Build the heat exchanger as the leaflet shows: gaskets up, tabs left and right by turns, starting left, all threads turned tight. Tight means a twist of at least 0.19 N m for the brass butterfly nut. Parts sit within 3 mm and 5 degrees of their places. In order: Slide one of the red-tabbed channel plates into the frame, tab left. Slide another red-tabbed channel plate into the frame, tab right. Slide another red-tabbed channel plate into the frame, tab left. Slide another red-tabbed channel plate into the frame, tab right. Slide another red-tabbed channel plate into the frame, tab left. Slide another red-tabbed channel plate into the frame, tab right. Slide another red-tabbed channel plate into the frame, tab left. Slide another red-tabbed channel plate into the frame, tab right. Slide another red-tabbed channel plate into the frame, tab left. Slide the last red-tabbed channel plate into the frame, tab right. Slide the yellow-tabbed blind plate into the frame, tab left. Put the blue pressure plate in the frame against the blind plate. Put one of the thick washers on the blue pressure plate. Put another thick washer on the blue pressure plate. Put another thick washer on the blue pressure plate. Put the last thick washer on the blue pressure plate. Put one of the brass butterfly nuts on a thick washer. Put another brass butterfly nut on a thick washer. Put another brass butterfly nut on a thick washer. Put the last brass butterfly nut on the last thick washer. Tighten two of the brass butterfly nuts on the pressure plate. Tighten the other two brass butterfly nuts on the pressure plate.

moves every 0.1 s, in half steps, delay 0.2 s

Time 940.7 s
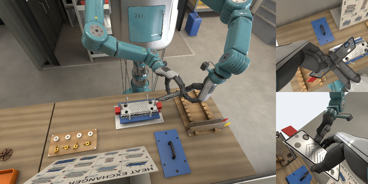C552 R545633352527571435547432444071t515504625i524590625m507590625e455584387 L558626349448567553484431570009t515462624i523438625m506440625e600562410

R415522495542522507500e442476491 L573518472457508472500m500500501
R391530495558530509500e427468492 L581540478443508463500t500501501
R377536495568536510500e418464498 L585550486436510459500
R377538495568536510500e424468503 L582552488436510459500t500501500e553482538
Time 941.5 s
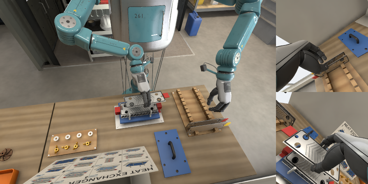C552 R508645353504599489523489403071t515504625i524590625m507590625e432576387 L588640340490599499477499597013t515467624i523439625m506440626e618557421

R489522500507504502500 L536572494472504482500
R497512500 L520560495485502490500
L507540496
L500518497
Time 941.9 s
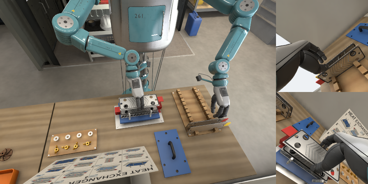C552 R503651352502600500518499402071t515504625i524590625m507590625e429577388 L597654338504597476483524595013t515467624i523439625m506440626e621571426

hold
L500500500
hold
L500502500
R500500500 L500508500
R499504499500500497500 L500516503
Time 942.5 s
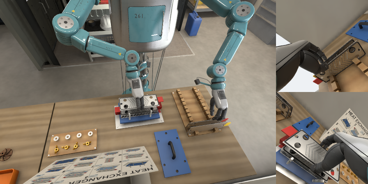C552 R503651352502600499518499402071t515504625i524590625m507590625e429577388 L598658337504597475483526595013t515467624i523439625m506440626e620576426

R499512499502500496500 L500526503
R499518499502500496500 L500530506
R500524500 L500528506504500499500
R500530500 L500520503511500500500t500497501i500502501
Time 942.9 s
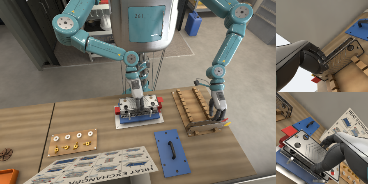C552 R503653352504600500518499402071t515504625i524590625m507590625e429579388 L597662338504597475483526595013t515467624i523439625m506440626e619580426

R500534500e508514503 L500510497517500503500t500496501i500503501
R499532499e510512502 L502502493520500503500t500495500i500505500
R500522500 L500498494516500502500t500493499i500502499
R500510500 L500498497510500502500t500494500
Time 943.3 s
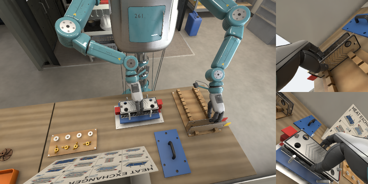C552 R503659352504600500518500402071t515504625i524590625m507590625e430582389 L598666338503599483483517597010t515465625i524441626m506439626e615577422

R501502501 Lt500495500
Lt500499499i500502499m500501499
R500500500 Lt501494497i499505499m500504499
Lt502488494i499508498m500507497
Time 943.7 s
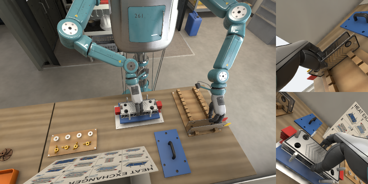C552 R503662352504600500518499402071t515504625i524590625m507590625e430583389 L597665338502599489483511598003t515459625i524442625m506441625e614575420

Lt502485493i498509497m500507497
L500498500i498509497m499507497
Rt501511500i500495500m499495500 L500496500
Rt500503500i500499500m500499500 L500488500503500500500
Rt500499500i500501500m500501500 L501472499507500502500i499508497
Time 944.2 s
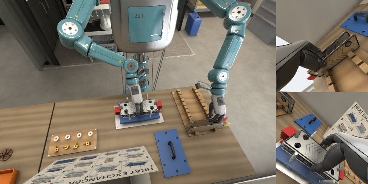C552 R503662352504600500518499402071t515504625i524590625m507590625e430583389 L597665338502599489483511598000t515457623i523444625m506443624e614575420

R500496500t500499500i500501500m500501500 L500446497513500502500e509458497
R500484500t500498500i500502500m500502500 L496422498514500503500e516450502
R500460500500502497500t500498500i500503500m500503500 L490404501511496506500
R503440497503510494500t500494500i500506500m500506500 L474402505508486512500
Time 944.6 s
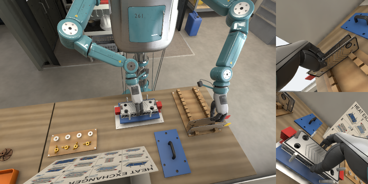C552 R503661352504600500518499402075t515502624i524592625m506591625e430583389 L598660338501600494483506598000t515457623i523444625m506444624e615570420

R506430492510524488500 L446420510508470523500
R509432486518538481500e497472491 L416444513509454533500e490474490
R513444482522550474500e504482493 L396464515509442538500e477488481
R515454478526560470500e509494495 L385474518510438543500t501487495e471498478
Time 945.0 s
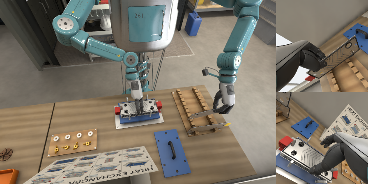C552 R504650351509600503510502400085t515497624i524597625m506597625e428578388 L591641339492600501472497596000t515457623i523444625m506444624e618560421

R515460481528564468500e511500498 L383478522510436546500e470506476
R515460481525564468500e511502498 L383480522510436546500e467510476
R518460481525562468500e511502498 L382478523510434546500e464510476
R516462482526562467500e511504498 L382480523509436544500e460514475
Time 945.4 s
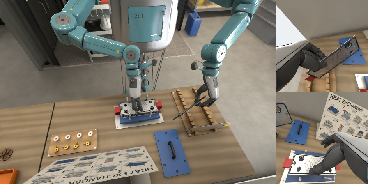C552 R508638347537592512466525409087t515496624i524598625m506598625e430576387 L563633343459591495434474570000t515457623i523444625m506444624e611559415

R516462482526562467500e511504498 L386480522509438544500e458516476
R516462482526562470500e511504498 L399482521507444540500e460516480
R516464485525560471500e513504499 L426486515506458530500
R516468488522554474500e510504499 L454492510504474519500
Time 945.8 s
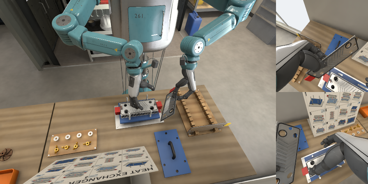C552 R512629343562578506440552440087t515496624i524598625m506598625e432576387 L538628347438575476422447533000t515457623i523444625m506444624e602562410

R513478490516538479500e507502499 L479496504
R507486493510524488500 L496500501500498503500
L501498499
hold
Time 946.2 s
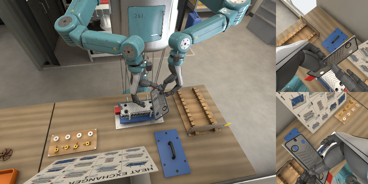C552 R516623340574567493435570471087t515496624i524598625m506598625e434577386 L529627348435568467424437519000t515457623i523444625m506444624e599563409

Lt501487495i498509496
hold
R500502500
R507504502497504500500
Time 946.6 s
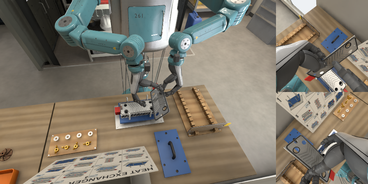C552 R516622340575566492435571473087t515496624i524598625m506598625e434577386 L529627348435568467425437519000t515457623i523444625m506444624e599563409

R514510503496508501500
R521518505496510504500
R527524505494512505500
R527526502496510504500
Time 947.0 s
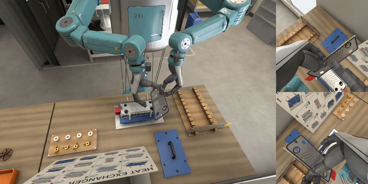C552 R518624340574566488433570474087t515496624i524598625m506598625e437578386 L529627348435568467425437519000t515457623i523444625m506444624e599563409

R523522501
R516512499
R507506499
hold
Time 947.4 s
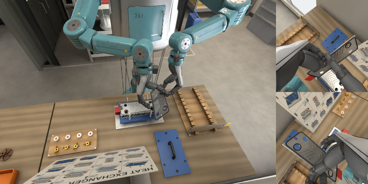C552 R523629340572568482430568477087t515496624i524598625m506598625e442580386 L529627348435568467425437519000t515457623i523444625m506444624e599563409

hold
R501500499499500499500
R501500499497500497500t500503500i499497500m500497500 Lt500487495
R500500500497500497500t500508500i499491500m500491500
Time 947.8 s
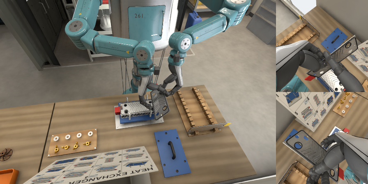C552 R524629340572567482430568476087t515496624i524598625m506598625e442580386 L529627348435568467425437519000t515457623i523444625m506444624e599563409

Rt500512500i500488500m500488500
Rt500504500i500498500m500498500
Rt500510501i500497501m500497500
Rt501517501i499494501m500494500
